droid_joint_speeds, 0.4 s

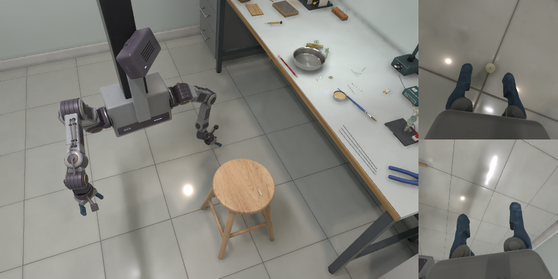R joints 154 9 -10 87 5 -64 132, 434 -326 580, 3 1 -100, 50 -87 1, 72. L joints 148 131 -52 77 -23 57 146, -4 463 60, -5 63 -77, 100 9 0, 55. Torso joints 34. Base. Camera 1142 -162 1710, -56 28 -78, 43 90 1

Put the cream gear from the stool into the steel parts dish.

[0.01, 0.00, 0.00, 0.00, 0.00, -0.01, 0.00, 0.00, -0.01, -0.01, 0.00, 0.02, 0.00, 0.01, 0.00, 0.24, -0.010, 0.000, 0.000, 0.000]
